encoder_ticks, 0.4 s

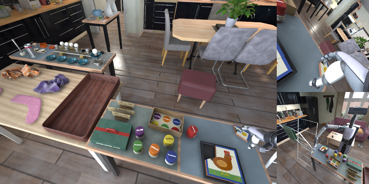R joints 114 40 8 68 22 -24 -80, 583 -348 906, -1 1 -100, 93 38 -1, 67, tips 13 -1 105, 20 79 105, 6 79 106, -8 34 55. Torso joints 836. Base. Camera 125 31 1510, 64 29 -71, 41 -91 0
3340,2507,2142,2824,2302,1774,1137,67,13,-1,105,20,79,105,6,79,106,-8,34,55,836,0,0,2048

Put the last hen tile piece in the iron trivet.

3238,2278,1946,2687,2473,1893,1576,67,13,-1,105,20,79,105,6,79,106,-8,33,55,836,0,0,2048
